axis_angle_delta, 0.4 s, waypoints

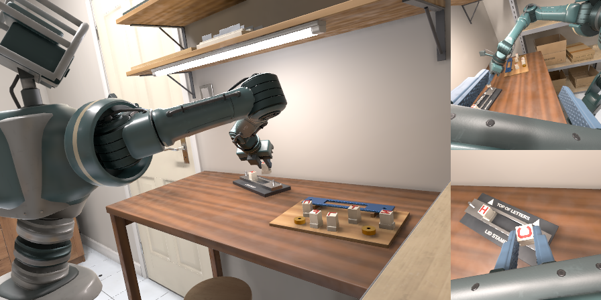R 608 -291 1007, 72 3 -69, 6 -100 2, 23. L 445 104 1213, -23 -95 -20, -85 29 -43, 110. Base. Camera -405 -747 1266, 85 51 -17, 49 -86 -15

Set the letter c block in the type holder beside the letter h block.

right position: 4.1 3.4 -0.2; rotation: 0.02 0.02 1.00 27.3; gripper: 1.5
left position: 0.0 0.0 0.0
